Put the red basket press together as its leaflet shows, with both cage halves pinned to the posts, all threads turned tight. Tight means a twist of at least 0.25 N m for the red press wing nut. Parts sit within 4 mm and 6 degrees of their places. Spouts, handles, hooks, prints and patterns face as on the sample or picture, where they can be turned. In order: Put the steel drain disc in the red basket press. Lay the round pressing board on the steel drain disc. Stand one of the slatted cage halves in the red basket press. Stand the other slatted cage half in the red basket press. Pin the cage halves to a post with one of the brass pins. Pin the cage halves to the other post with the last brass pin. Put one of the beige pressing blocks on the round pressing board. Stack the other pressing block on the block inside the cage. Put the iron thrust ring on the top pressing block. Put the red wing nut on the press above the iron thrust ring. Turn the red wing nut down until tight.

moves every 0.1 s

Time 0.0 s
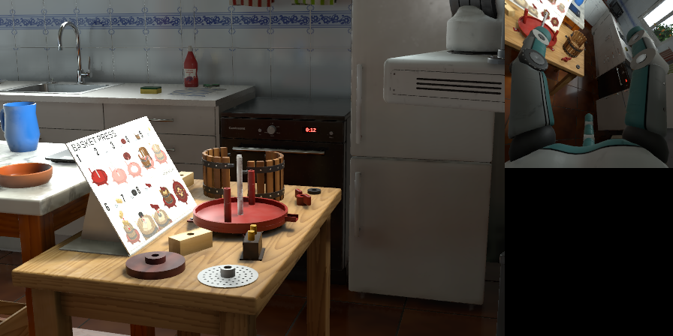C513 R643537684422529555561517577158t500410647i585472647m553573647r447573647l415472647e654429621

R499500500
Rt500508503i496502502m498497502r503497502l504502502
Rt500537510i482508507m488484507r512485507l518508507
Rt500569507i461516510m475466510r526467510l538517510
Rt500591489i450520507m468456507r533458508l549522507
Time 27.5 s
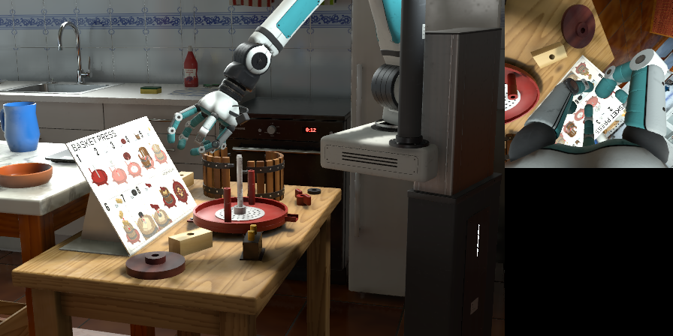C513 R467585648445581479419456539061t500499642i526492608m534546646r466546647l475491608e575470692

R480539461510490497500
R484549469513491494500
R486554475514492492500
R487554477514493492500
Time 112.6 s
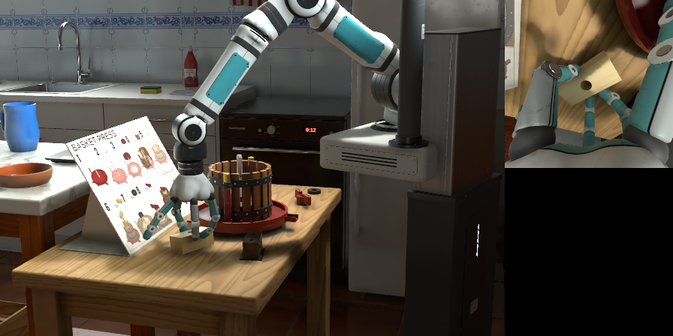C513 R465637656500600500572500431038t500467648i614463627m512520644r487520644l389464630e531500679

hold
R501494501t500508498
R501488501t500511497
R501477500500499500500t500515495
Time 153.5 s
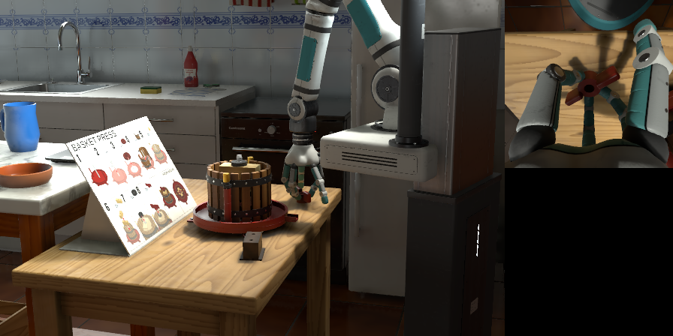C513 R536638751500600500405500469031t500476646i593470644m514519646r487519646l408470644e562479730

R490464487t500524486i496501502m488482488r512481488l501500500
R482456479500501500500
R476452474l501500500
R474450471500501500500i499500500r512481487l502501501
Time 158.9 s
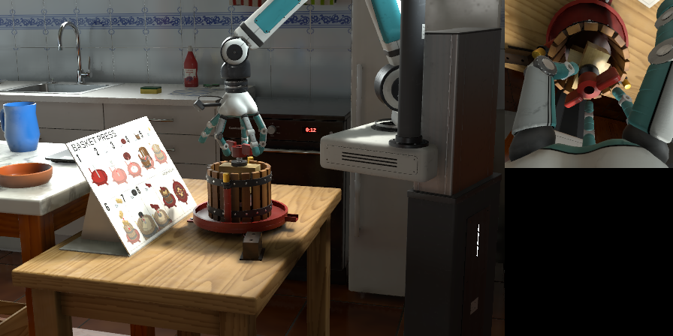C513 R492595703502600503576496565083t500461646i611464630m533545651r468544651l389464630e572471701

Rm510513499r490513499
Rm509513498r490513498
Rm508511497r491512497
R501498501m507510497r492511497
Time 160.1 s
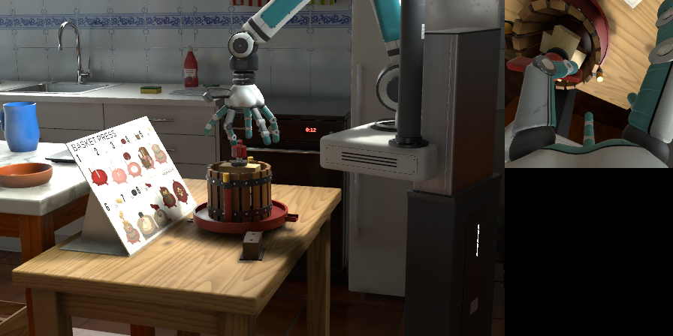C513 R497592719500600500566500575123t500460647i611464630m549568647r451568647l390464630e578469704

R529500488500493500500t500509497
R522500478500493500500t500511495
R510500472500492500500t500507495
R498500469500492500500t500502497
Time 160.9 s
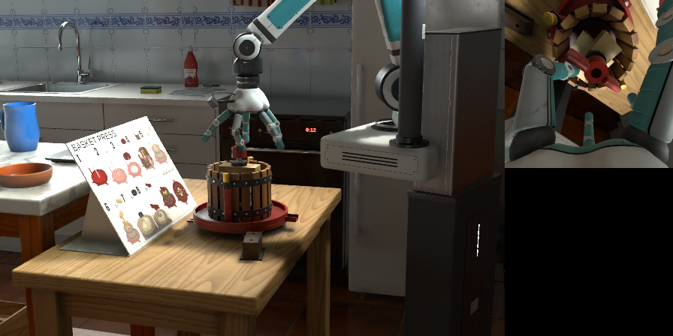C513 R497593703500600501548499588123t500459645i611464630m549568647r451568647l390464630e578469701

R470500517499493500500t500486505
R478500527500493501500t500500503
R490500533500493501500t500516500
R503499534500493501500t500523496
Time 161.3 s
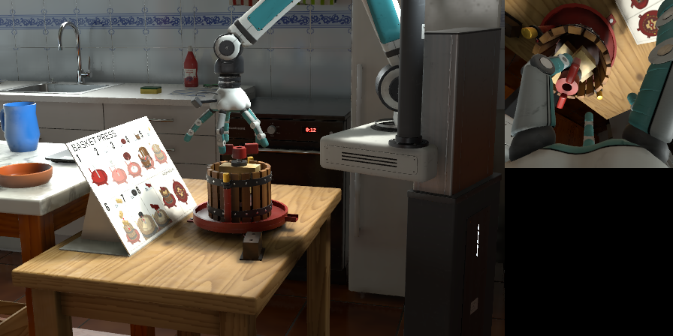C513 R486593712500600500538500592129t500450650i611464630m550568647r451568647l390464630e569472704

R515499529500493500500
R525499521501493500500
R531500508501493500500
R532500496500493500500
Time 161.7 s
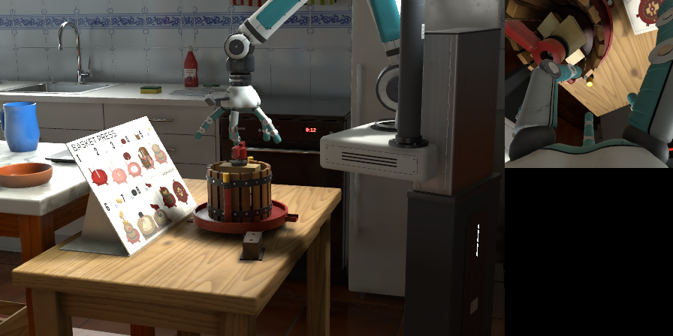C513 R495594721500600500528500596117t500468646i611464630m550568647r451568647l390464630e575470705

R526500484500493500500
R518500475500493500500
R506500469500493500500
R494500468500493500500
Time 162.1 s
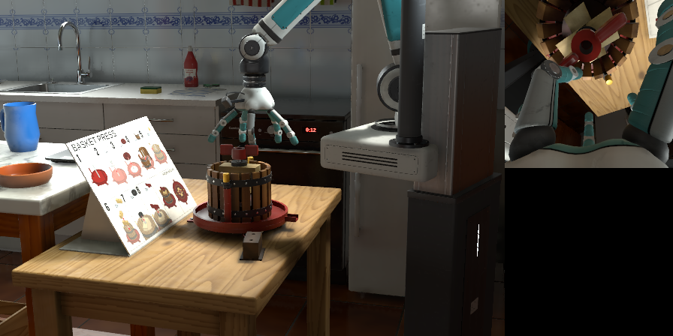C513 R502594714500600500520500598116t500470646i611464630m550568647r451568647l390464630e582469702

R481500474500492500500
R472500483500493500500
R467500495499493500500
R466500507499493500500
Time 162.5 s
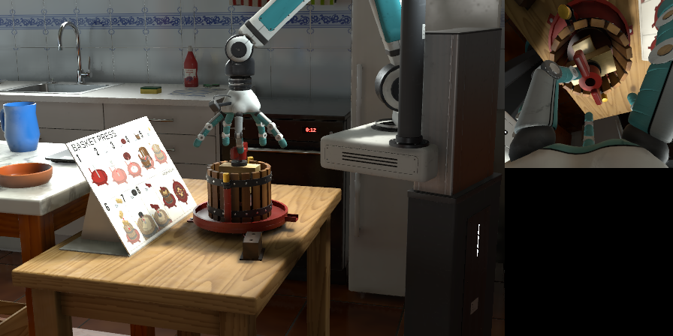C513 R492594704500600500507500600116t500470646i611464630m550568647r451568647l390464630e573470702

R472500520500493500500
R481500528500493500500
R493499532500493501500
R506499532500493501500
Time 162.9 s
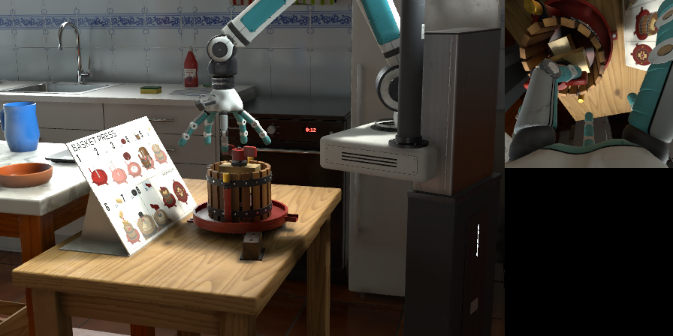C513 R482594714501600500497500600117t500468646i611464630m550568647r451568647l390464630e565473704

R519500526500493501500
R527500517500493500500
R531499504501493500500
R530499492501493500500
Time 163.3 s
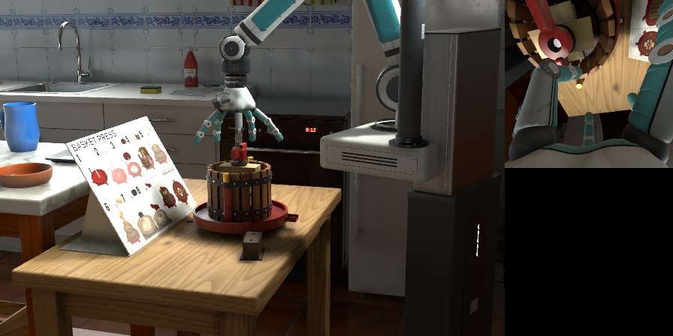C513 R490595722500600500488500599117t500469646i611464630m550568647r451568647l390464630e572471706

R524500479500493500500
R515500471500493500500
R502500468500493500500
R490500468500493500500
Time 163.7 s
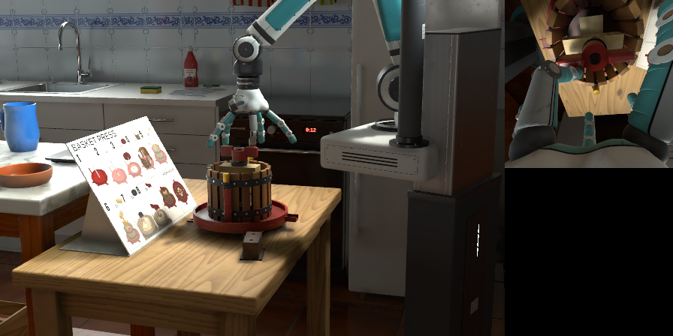C513 R498595711500600501476499597115t500471645i611464630m550568647r451568647l390464630e578469703

R478501475500492499500
R470500485499492500500
R466500498499493500500
R467500510500494501500
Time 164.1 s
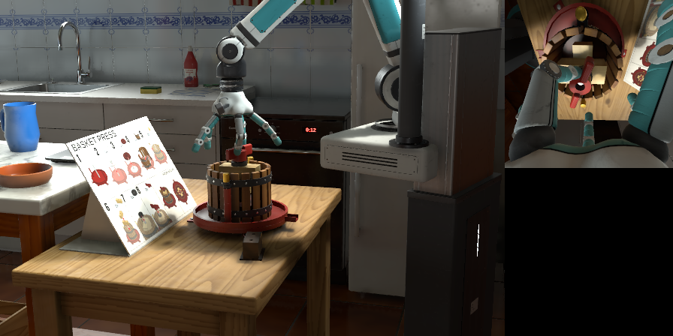C513 R486595704501600500465500594117t500469646i611464630m550568647r451568647l390464630e568472702

R475500522500493501500
R485499529500493501500
R498499532500493500500
R510500530500493500500
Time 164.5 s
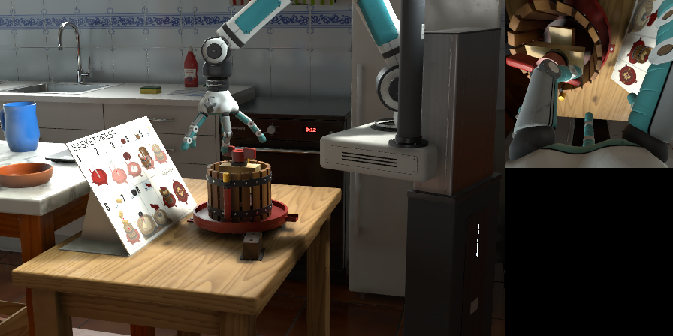C513 R479595714500600500456500590117t500468646i611464630m550568647r451568647l390464630e562474705

R522499522500493500500
R529499512500493501500
R532500499500493501500
R530500487500493500500
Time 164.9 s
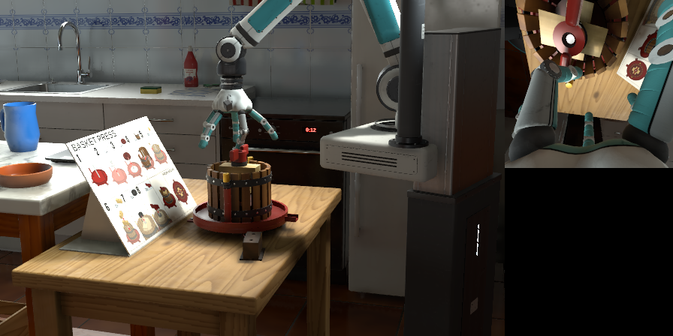C513 R489595720499600500447500585116t500470646i611464630m550568647r451568647l390464630e570471706

R522500475501493499500
R512500468501492499500
R498500466500492500500
R487500469499493500500
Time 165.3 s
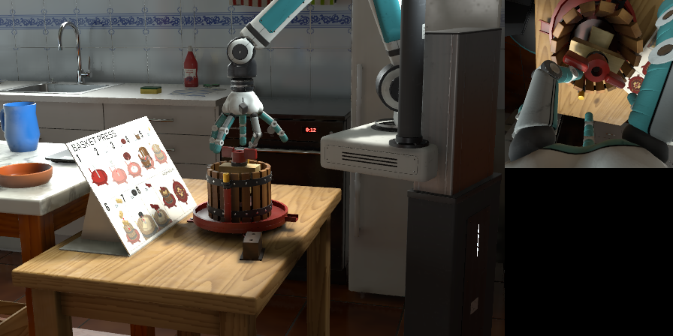C513 R494596708500600501437499578115t500471645i611464630m550568647r451568647l390464630e574470702

R481500478
R479500487
R481499495
R484499499
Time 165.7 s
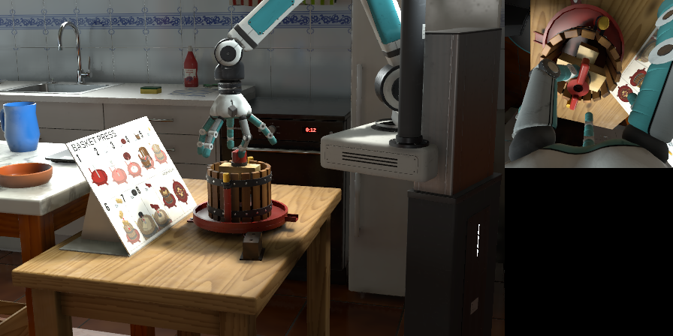C513 R487596701501600500434501576120t500465647i611464630m550568647r451568647l390464630e567472701

R486499501
R487498502500501502500
R489499502
hold
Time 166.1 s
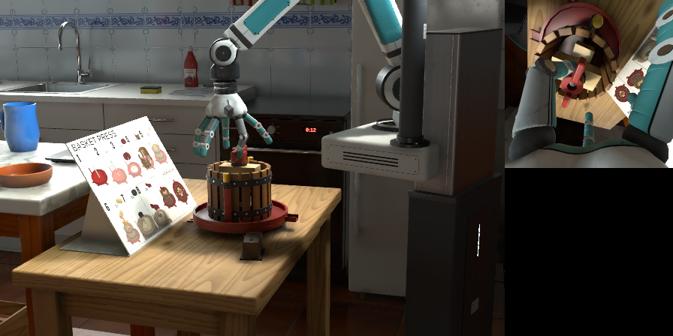C513 R485596702502600500433501574124t500458649i611464630m550568647r451568647l390464630e565473701

hold
hold
hold
R498499501500504503500t500476497i502500500m488483500r512483500l498499500
R505497502t500468495m490486500r510486500
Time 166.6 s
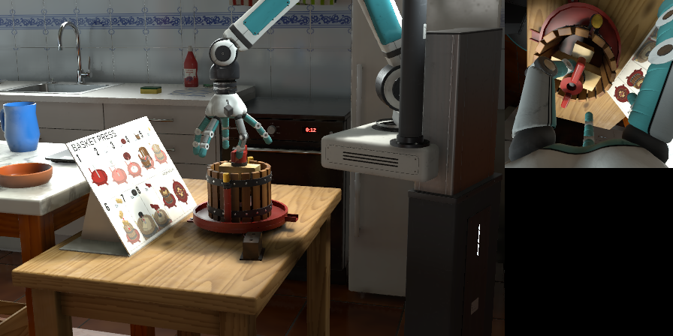C513 R484596702501600500434500575121t500454649i612463629m547565647r453565647l389464630e566473701

R510488502500504502500t500463493i501500500m494492499r506492499l498499499
R513476502500503502500t500482498m502503499r498503499
R518468502t500493502m505507500r494507500
R522465501t500497503m506509500r493509500
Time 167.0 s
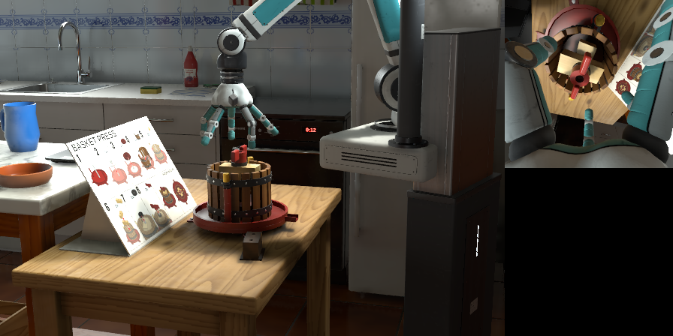C513 R488590702498600500436499577131t500421644i613463629m542557647r459557646l387463629e576470701

R526465499t500494502m507509500r493509500
R529468498t500493501m507509500r493509500
R528472499t500494501m506509500r494508500
R524476500t500494500
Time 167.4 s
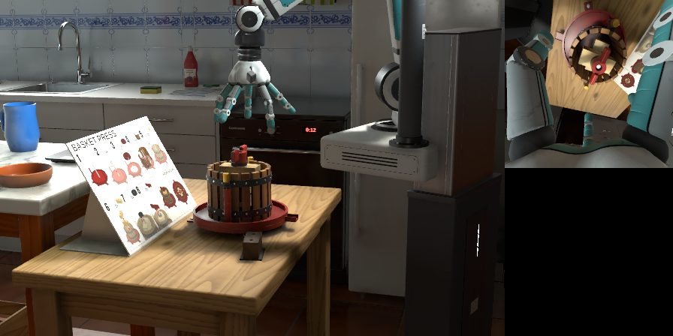C513 R500574702498600500437498577158t500414647i613463629m552570647r449570647l387463629e594468701

R518482500
R512488500r500501500
R506494500
hold
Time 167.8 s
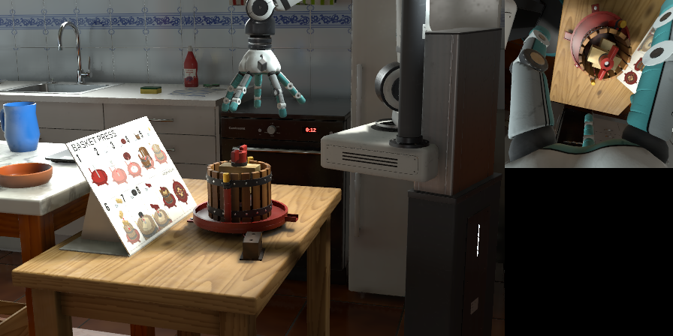C513 R506569701498600500437499577158t500409647i613463629m553573647r447573647l387463629e601468701

hold
hold
R501499501
hold
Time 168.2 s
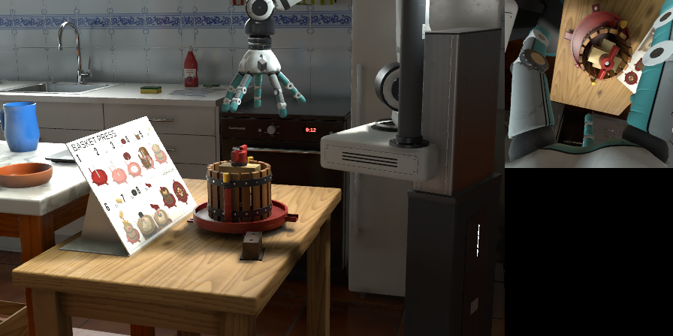C513 R506569702498600500437499577158t500409647i613463629m553573647r447573647l387463629e601468701

hold
hold
hold
hold
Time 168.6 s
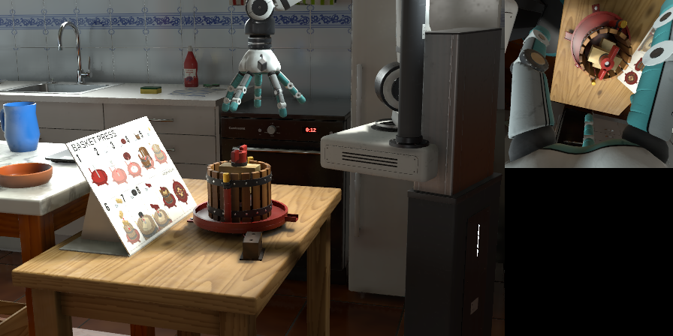C513 R506569702498600500437499577158t500409647i613463629m553573647r447573647l387463629e601468701

done
